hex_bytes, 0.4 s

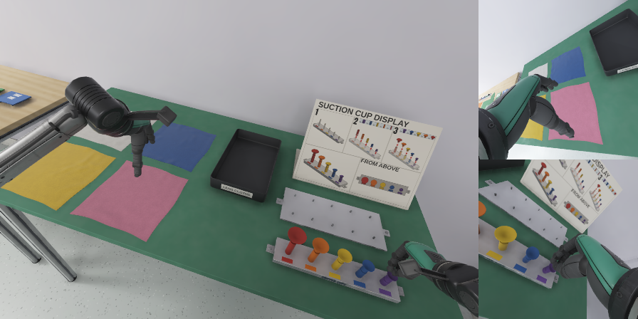R 447 532 237, 2 100 5, 29 -6 96, 0, tips 15 44 123, 24 50 125, 6 49 124, -10 43 56, -22 41 51. L -188 391 425, 0 100 0, 5 0 -100, 96, tips 15 12 123, 21 -106 124, 4 -106 125, -13 -107 122, -28 -104 102. Base. Camera 619, 8 67 74, 99 -11 0

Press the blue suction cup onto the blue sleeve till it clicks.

A067F47DE820803802FFF800800800800800800800800800800800800800800800800800800800800800000800800800800800800800800800800800800800800800800800800
